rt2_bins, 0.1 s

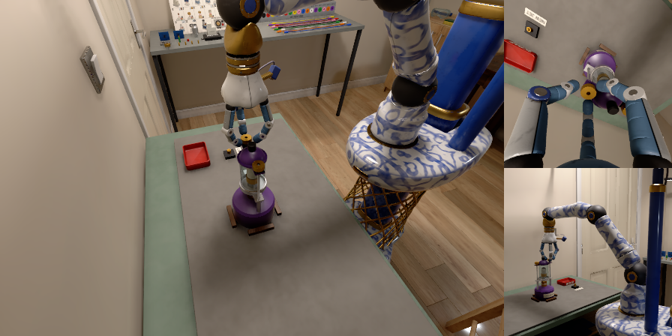R 599 -45 240, 1 0 -100, 24 97 0, 31, tips 0 -24 147, 20 12 147, -20 12 147. Base. Camera 804 342 567, -35 -62 -70, -86 51 -2

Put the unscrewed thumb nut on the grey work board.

0 128 128 128 128 128 128 209 128 130 128 126 127 128 130 127 128 128 128 128
